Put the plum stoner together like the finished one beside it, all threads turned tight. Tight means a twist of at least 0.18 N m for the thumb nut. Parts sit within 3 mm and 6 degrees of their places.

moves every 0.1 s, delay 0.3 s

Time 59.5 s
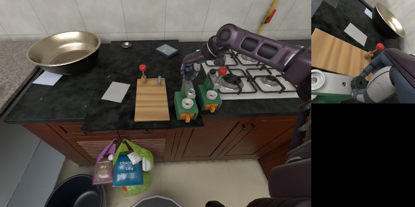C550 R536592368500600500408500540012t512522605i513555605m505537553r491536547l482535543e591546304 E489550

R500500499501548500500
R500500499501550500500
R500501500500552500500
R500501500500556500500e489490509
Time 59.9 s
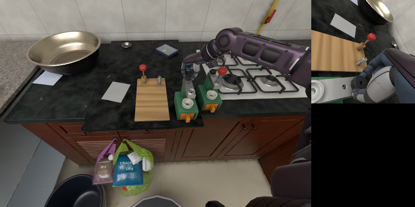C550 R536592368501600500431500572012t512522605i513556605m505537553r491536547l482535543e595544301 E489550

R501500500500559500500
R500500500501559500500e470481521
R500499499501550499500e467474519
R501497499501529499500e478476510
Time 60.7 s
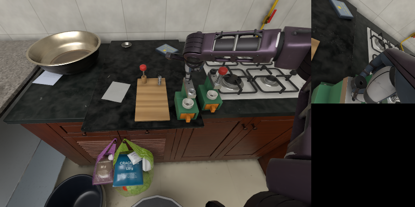C550 R537592368500600500539499592012t512522605i513556605m505537553r491536547l482535543e583533308 E489550

hold
R500499498
hold
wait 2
Rt500512497i501489497
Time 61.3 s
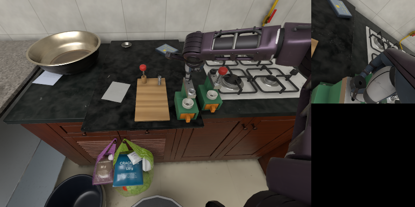C550 R537592368500600500540500592012t513522605i513555605m505537553r491536547l482535543e582531308 E489550

Rt500505499i500495499
Rt500499500i500501500
Rt500497500i500502500
R499499499t499496500i500504500
Rt499496500i500504500
Rm500500502r500500501l500500501
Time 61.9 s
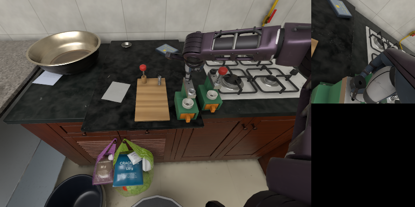C550 R537592368500600500540499592014t514520605i513557605m505537553r491536547l482535543e582531308 E489550

Rt500499500i500501500m500500505r500499503l500498502
Rr500498506l501497503
R497500496500499500500t500501500m500500505r500499504l500499503
R495500492500497500500m500499504l500500502
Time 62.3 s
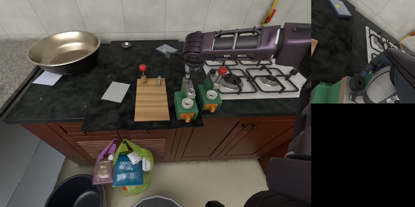C550 R537592368500600500540500592020t513516605i513561605m505537554r491536547l482535543e581531308 E489550

R500500484500495500500m500499504r500500502l500500502
R507500478500494500500m500500502
R514500495500490500500m500500501
R515500524500485500500i500491499r500500502l501500501
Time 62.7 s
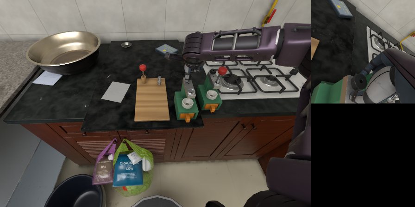C550 R536592367500600500538500592020t513517605i513562606m505537560r491534552l481533547e582531308 E489550

R504500532500485500500i501492499l501500501
R488500516500489500500i500499500l501500501e491497506
R477500506500493500500l500500501e486495509
R474499511500495500500t504504499l500500501
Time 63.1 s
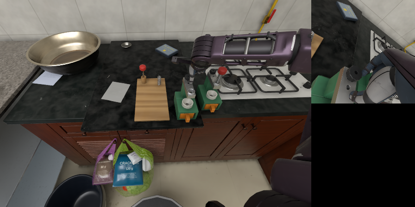C550 R541592370500600501523499597019t513517605i512561605m505536562r491534554l482533548e587533305 E489550

R478499498500491500500t507507499
R487500472501486500500t508513499
R502500467501485500500t504510499
R515499484500489501500t500501500
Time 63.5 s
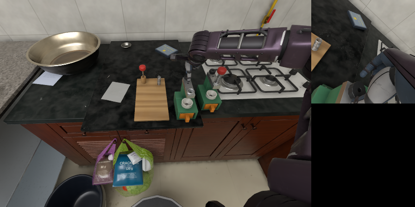C550 R533593374500600500513500599028t509508605i513561605m505536562r491534555l482533550e582532309 E489550

R522499496500493500500
R526500493499495500500t498498501
R519500504499492500500i499494499
R505500528500486500500i499490499e491499508
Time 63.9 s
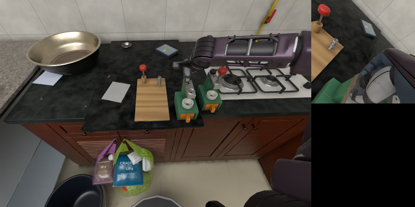C550 R533593365500600501496499600017t514520604i514563606m505536562r491534555l482533550e589533303 E489550

R489499531500485500500i500492499
R481499512500489499500i500499500
R476500497500494500500
R472499499501495500500
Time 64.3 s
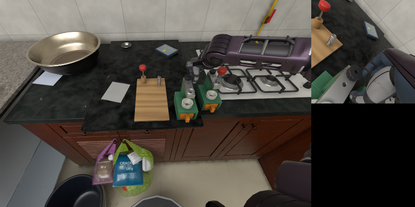C550 R539593371500600501481499598018t513518605i512561605m505536562r491534555l482533550e590534303 E489550

R480499488501491501500t510505500i500501500
R497500469500485500500t513512500
R514500471500485500500t508513499
R520500491500489501500t500503499e517504485
